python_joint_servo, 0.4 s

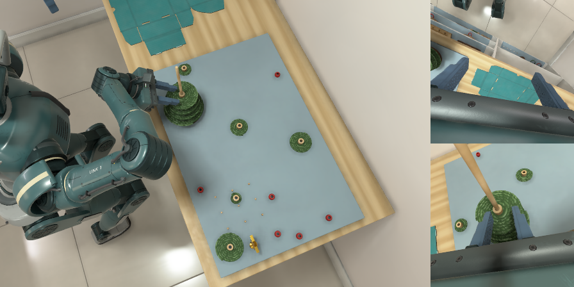R joints 131 25 -115 129 -107 90 124, 440 -137 143, 70 -32 -64, -42 -91 0, 34. L joints 160 46 -110 102 -36 111 -121, 287 209 345, 0 0 -100, 0 100 0, 110. Torso joints 259. Base. Camera 259 -613 1116, 19 27 -94, 82 -58 0
right.servo_j([2.284, 0.442, -2.011, 2.252, -1.873, 1.577, 2.167])
right.gripper.move(0.034)
left.servo_j([2.792, 0.794, -1.916, 1.786, -0.629, 1.942, -2.116])
left.gripper.move(0.110)
torso.move(0.259)
base.move(0.000, 0.000, 0.000)

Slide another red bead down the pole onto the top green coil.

right.servo_j([2.342, 0.563, -2.066, 2.397, -1.785, 1.707, 2.342])
left.servo_j([2.792, 0.794, -1.916, 1.784, -0.629, 1.943, -2.116])
